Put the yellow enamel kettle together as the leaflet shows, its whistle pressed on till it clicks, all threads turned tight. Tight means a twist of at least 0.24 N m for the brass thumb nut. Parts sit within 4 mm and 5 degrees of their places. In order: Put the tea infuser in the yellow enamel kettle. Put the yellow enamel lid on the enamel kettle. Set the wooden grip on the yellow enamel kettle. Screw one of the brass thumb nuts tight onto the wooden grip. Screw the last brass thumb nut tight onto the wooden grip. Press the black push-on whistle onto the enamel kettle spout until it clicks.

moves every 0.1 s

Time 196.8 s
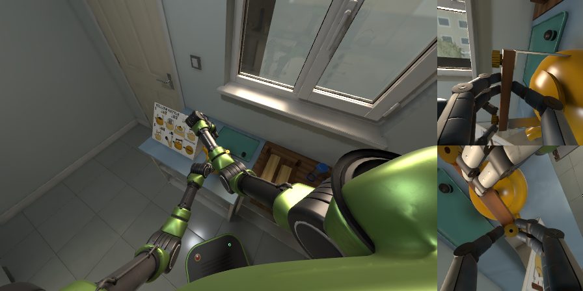C553 R486683391501600499413500451016t500482645i512516646m488516647e516637308 L504691378551514585493599488011t500508641i512480646m488480646e451655250 E482552

R500500500500437500500t500501500i500500501m500501500
R500500500500434500500i500498500m500498500
R500499501501441500500t500506499i500495499m500494499
R500499501502480500500t500509497i500493498m500492498
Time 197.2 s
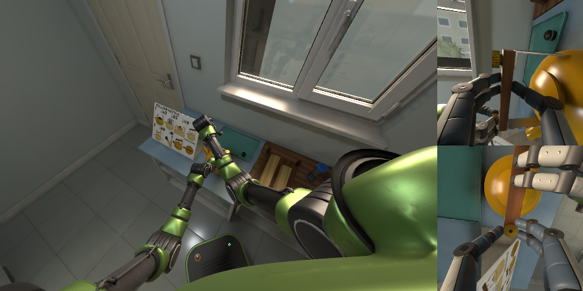C553 R486683391502600499470499404018t500481645i512516647m488516647e522645301 L503691378551514585493599488011t500508641i512480646m488480646e451655251 E482552

R501500500501523500500m500494498
R501500500500553500500t500506498i500495498
R501500500500563500500t500503499i500498499m500496499
R501499499501565500500t500502499i500499499m500497499
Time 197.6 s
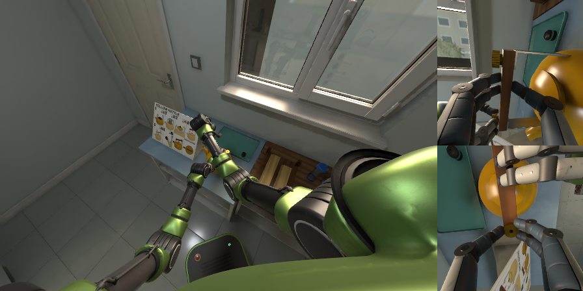C553 R486683391501600499439499421015t500483645i512515646m488515647e519641305 L503691378551514585493599488011t500508641i512480646m488480646e451655251 E482552

R501499499501558499500t500502500i500499500
R501499500500521499500t500501500i500499500m500499500
R500499501500477499500t500500499i500501500m500501500
R500500500500447500500t500498500i500501500m500502500
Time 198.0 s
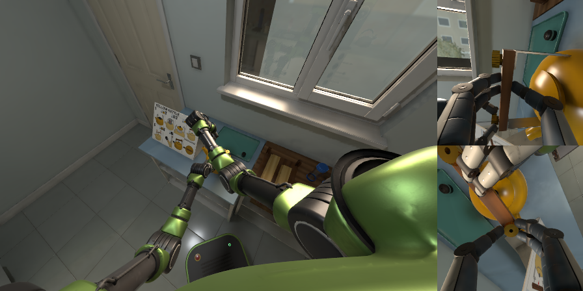C553 R486683391501600499416500445017t500482645i512516647m488516647e516637308 L504691378551514585493599488011t500508641i512480646m488480646e451655250 E482552

R500500500500437500500t500501500i500498500m500499500
R500500500500435500500t500500501i500499499
R500499501501442500500t500504499i500497499m500495499
R500499501502480500500t500507497i500494498m500494498
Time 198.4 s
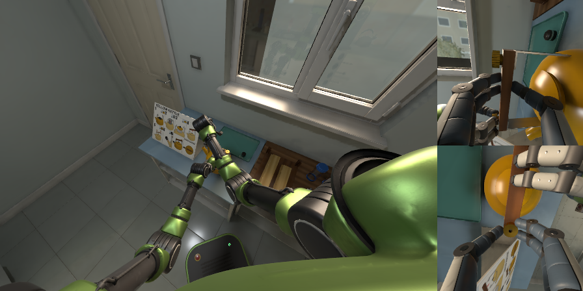C553 R486683391502600499478499402017t500481646i512516646m488515647e522645301 L503691378551514585493599488011t500508641i512480646m488480646e451655251 E482552

R501500500501523500500t500507497
R501500500500552500500t500504499i500496499m500497499
R501499500500563500500t500502500i500498500
R501499500501566500500
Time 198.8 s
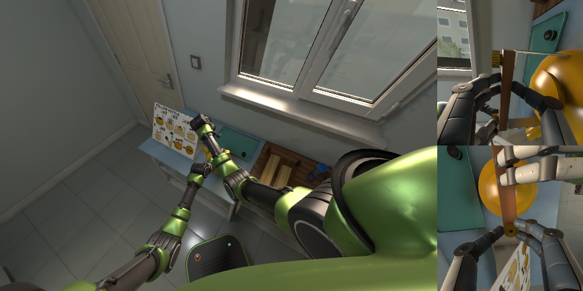C553 R486683391501600499447500415015t500482645i512515646m488515647e519641305 L503691378551514585493599488011t500508641i512480646m488480646e451655251 E482552

R502499500501559499500t500502499i500499499m500498499
R502500500500520499500t500501500i500499500m500499500
R501500500500477499500t500499500i500501500m500501500
R500500500500447500500t500498500i500501500m500502500
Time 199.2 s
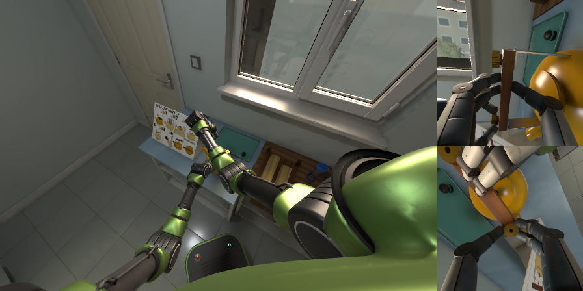C553 R486683391501600499416500445017t500482645i512516647m488516647e516637308 L504691378551514585493599488011t500508641i512480646m488480646e451655250 E482552

R500500500500437500500t500501500i500498500m500499500
R500500500500434500500m500498500
R500499501501438500500t500503499i500498499m500497499
R500499501502457500500t500505498i500495498m500495498
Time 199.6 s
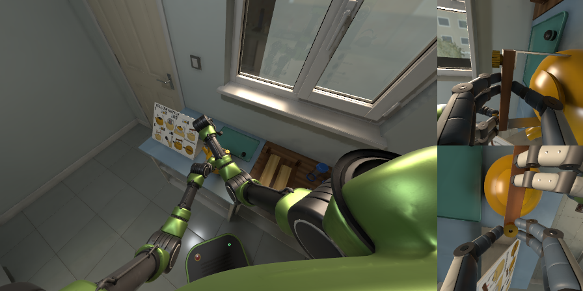C553 R486683391502600499470499405018t500481646i512516647m488516647e523645301 L503691378551514585493599488011t500508641i512480646m488480646e451655251 E482552

Rt500506498
R500499501501493501500t500504499
hold
hold
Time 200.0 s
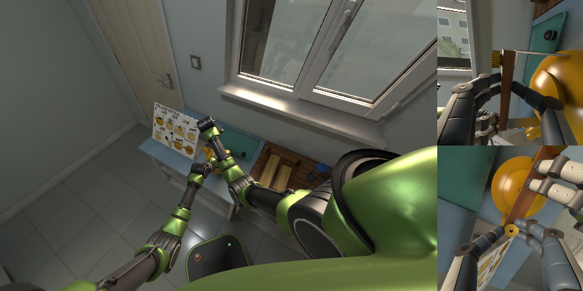C553 R486683391501600501498501400016t500483645i512516646m488516647e525646299 L503691378551514585493599488011t500508641i512480646m488480646e451655251 E482552

R501499500500522500500
R501500500499545500500t500502499m500496499
R501500500500561500500i500497499
R501499500500565500500i500498499
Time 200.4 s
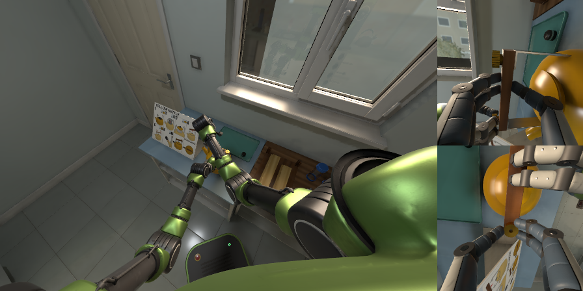C553 R486683391501600499466500406016t500483645i512515646m488516647e521643303 L503691378551514585493599488011t500508641i512480646m488480646e451655251 E482552

R501499500500566499500t500503499
R502499500500559499500m500497499
R501499500500521499500t500501500i500499500m500499500
R501499500500477499500t500499500i500501500m500501500
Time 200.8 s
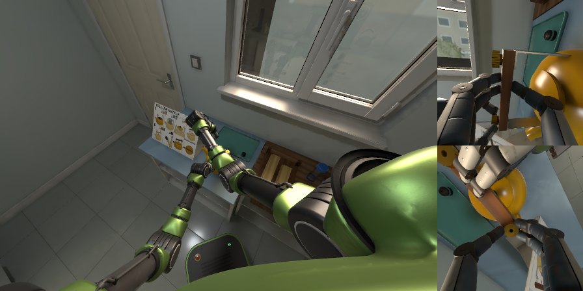C553 R486683391501600499410500455016t500483645i512516646m488516647e515636310 L504691378551514585493599488011t500508641i512480646m488480646e451655250 E482552

R500500500500447500500t500497500i500502500m500502500
R500500500500437500500t500501500i500499500m500500499
R500500500500434500500t500501500i500499500m500498499
R500499501501441500500t500504499i500497499m500495499
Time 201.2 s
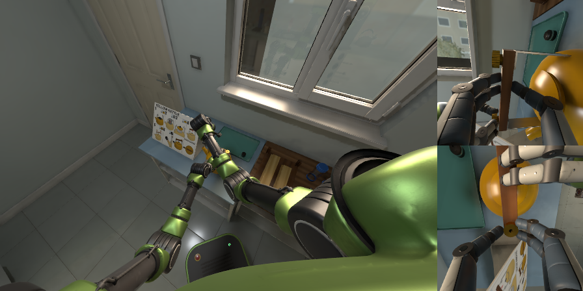C553 R486683391501600499451499413019t500481645i512517647m488517647e521643302 L503691378551514585493599488011t500508641i512480646m488480646e451655251 E482552

R500499501502479500500t500507498i500494498m500493498
R501500500501522500500t500508497i500493498m500493498
R501500500500552501500
R501500500500563500500t500504499i500497499m500495499
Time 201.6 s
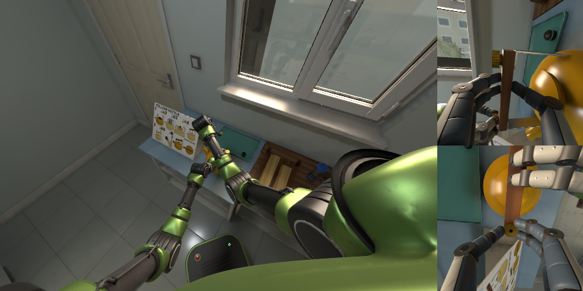C553 R486683391502600499465500406015t500483645i512515646m488515646e520643303 L503691378551514585493599488011t500508641i512480646m488480646e451655251 E482552

R501500499500565500500
R501499499501558499500t500502499i500498499m500496499
R501499500500521499500t500501500i500499500m500499500
R501500501500478499500t500500499i500501500m500501500
